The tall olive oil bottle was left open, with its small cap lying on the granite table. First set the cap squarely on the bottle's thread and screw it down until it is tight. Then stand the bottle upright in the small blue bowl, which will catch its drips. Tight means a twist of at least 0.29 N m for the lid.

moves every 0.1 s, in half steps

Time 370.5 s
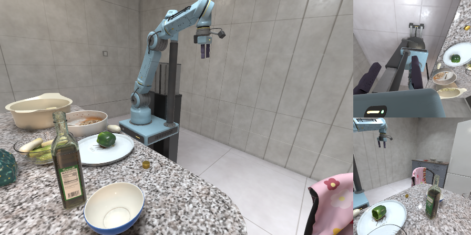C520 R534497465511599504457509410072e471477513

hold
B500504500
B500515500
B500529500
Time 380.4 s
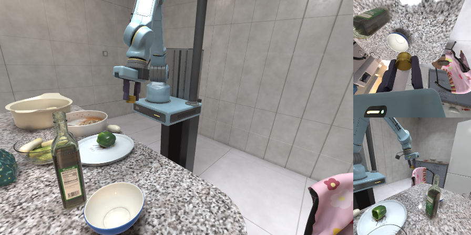C520 R467534385497596474552524582031e471431461

R450452454491466511500
R444458450497466512500
R439468445503468510500
R435476443511470507500
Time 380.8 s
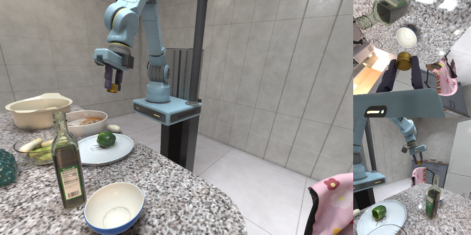C520 R455525374496595470527530591031e463433459

R433488443516470505500
R433494443522472504500
R435500445526474502500
R440504447526476500500e468574424
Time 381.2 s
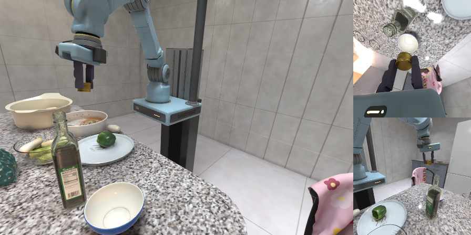C520 R440523361498599485507515599031e453444445

R444510454522478500500
R455516461518478499500
R470524476512484499500
R487528489506490500500
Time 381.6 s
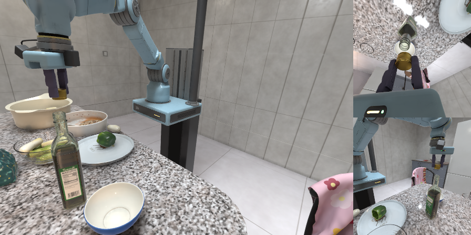C520 R430527353500600499492501600031e448459432

R498518496
hold
hold
hold
hold
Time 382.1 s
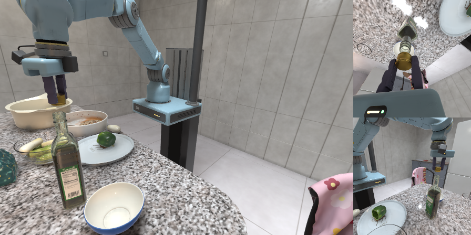C520 R430529353500600500490500599031e447461431

R500504500500500502500
R500508498
R500512498
R498512498
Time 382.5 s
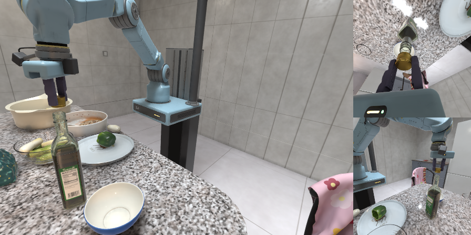C520 R430530353499600500490500599031e447462431

R498510500
R498510498
R498512498
R498512498
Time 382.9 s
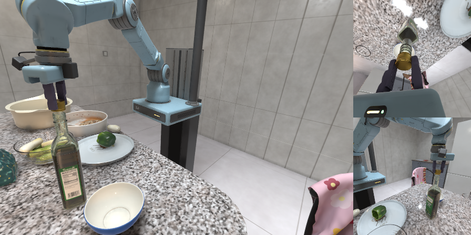C520 R429533352500600500490500599031e447463430

R500510500
R500510500
R500510500
R500512500
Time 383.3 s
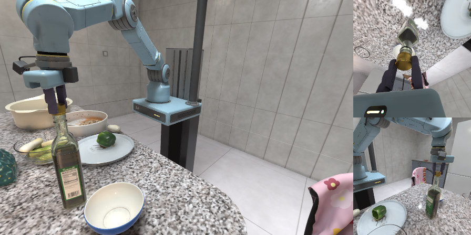C520 R429535352500600500490500599031e447463430

R500512500
R500500500
hold
hold
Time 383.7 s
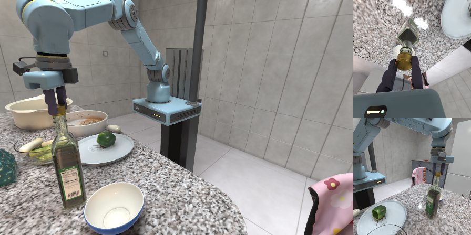C520 R429536352500600500490500599031e447463430

hold
hold
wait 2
R498500502
hold
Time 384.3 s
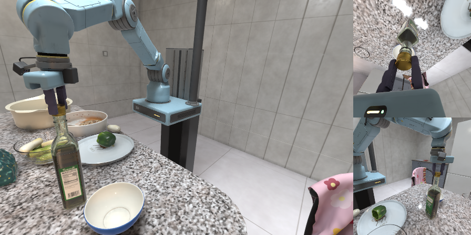C520 R429536353500600500490500599031e446463430

hold
R500502502
R500506502
R500508500
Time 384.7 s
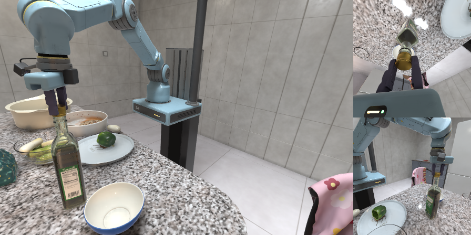C520 R429536353500600500490500599031e446463430

R500510500
R500512500
R500512500
R500512500
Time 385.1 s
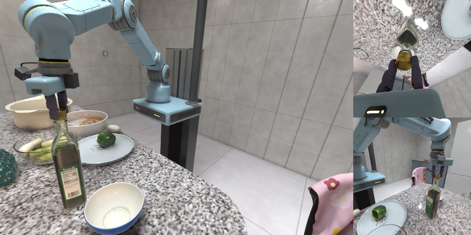C520 R429539353500600500490500599031e446464430

R500510500
R500500500
hold
hold
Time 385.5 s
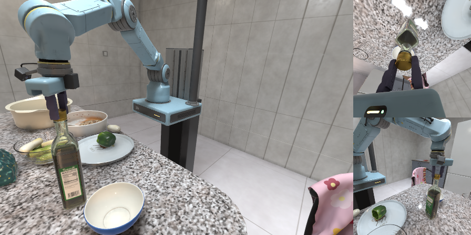C520 R429539353500600500490500599031e446464430

hold
hold
hold
R500504500498514500500
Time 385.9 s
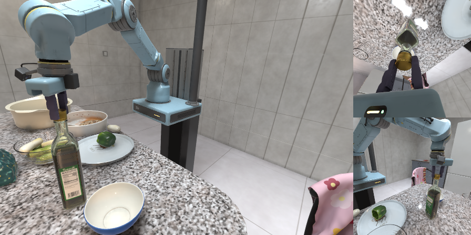C520 R429539353500600500491500600031e446464430

R502508500498530500500
R506508500500548500500
R508508497500564500500
R510508495500578500500
